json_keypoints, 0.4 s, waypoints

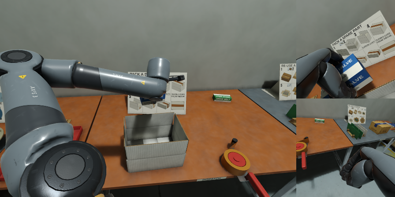R 544 -369 1098, -11 37 -92, 99 11 -7, 0, tips 15 45 121, 24 50 124, 6 49 124, -13 52 121. L 502 442 1118, 7 12 -99, -51 -85 -14, 52, tips 17 -8 124, 26 -77 125, 6 -77 125, -15 -77 121. Base. Head 46 34. Camera 112 64 1461, 57 60 -55, 72 -69 0
{"right": {"points": [556.9, -412.8, 1208.6, 533.7, -369.9, 1098.5, 553.6, -367.6, 1097.0], "thumb": [15.4, 45.2, 121.3], "index": [23.8, 50.5, 124.4], "middle": [5.6, 49.4, 123.8], "ring": [-13.0, 51.5, 121.2]}, "left": {"points": [493.1, 428.4, 1237.0, 483.5, 411.8, 1113.2, 520.1, 473.1, 1123.1], "thumb": [16.8, -8.3, 123.7], "index": [26.3, -76.8, 124.9], "middle": [5.6, -77.0, 124.9], "ring": [-15.3, -76.9, 121.4]}, "base": [0.0, 0.0, 0.000], "head": [0.809, 0.587]}

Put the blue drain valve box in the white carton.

{"right": {"points": [556.2, -412.8, 1208.8, 533.2, -370.0, 1098.7, 553.0, -367.7, 1097.2], "thumb": [22.5, 76.7, 102.3], "index": [21.8, 28.7, 112.4], "middle": [5.6, 39.3, 117.8], "ring": [-13.4, 52.2, 121.2]}, "left": {"points": [492.6, 428.4, 1237.2, 486.9, 418.2, 1114.4, 515.9, 466.8, 1122.3], "thumb": [18.1, -34.8, 120.6], "index": [25.3, -63.6, 122.8], "middle": [5.6, -69.2, 122.8], "ring": [-15.3, -72.3, 120.7]}, "base": [0.4, 0.0, 0.260], "head": [0.808, 0.587]}
